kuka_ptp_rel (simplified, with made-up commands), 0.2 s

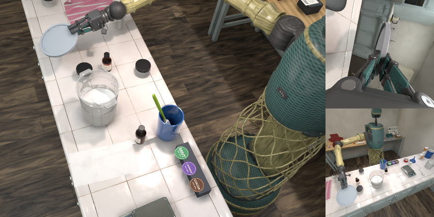R joints 89 76 78 82 24 2 -21, 928 -694 203, 97 7 -22, 22 0 97, 10. Torso joints 740. Camera 1169 493 1359, -33 -46 -83, -90 42 12

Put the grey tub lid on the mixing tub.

PTP_REL {A1 -0.31, A2 1.33, A3 2.40, A4 3.84, A5 -0.90, A6 -2.82, A7 -0.25}
GRIP(0.2)
